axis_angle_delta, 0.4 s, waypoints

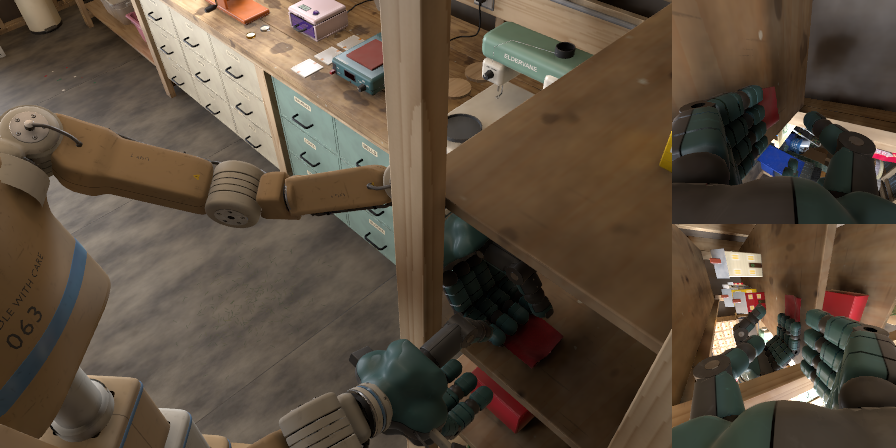R 772 -54 1312, 64 64 -43, -30 -30 -90, 57, tips 0 -43 181, 43 40 183, 14 40 183, -14 40 183, -43 40 183. L 863 55 1274, 64 -61 -46, 33 -32 89, 57, tips 0 43 181, 43 -39 183, 14 -39 183, -14 -39 183, -43 -39 183. Camera 722 -489 2055, -15 67 -73, 99 11 -11

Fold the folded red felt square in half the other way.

right position: 0.0 0.1 0.0; rotation: -0.90 -0.23 -0.38 0.1; gripper: 5.8; thumb: 0.0 0.0 0.0; index: 0.0 -0.1 0.0; middle: 0.0 0.1 0.0; ring: 0.0 -0.1 0.0; little: 0.0 0.0 0.0
left position: -3.3 4.2 -0.3; rotation: 0.00 0.03 -1.00 1.0; gripper: 5.7; thumb: 0.0 -0.1 0.0; index: 0.0 -0.1 0.0; middle: 0.0 -0.1 0.0; ring: 0.0 -0.1 0.0; little: 0.0 -0.1 0.0
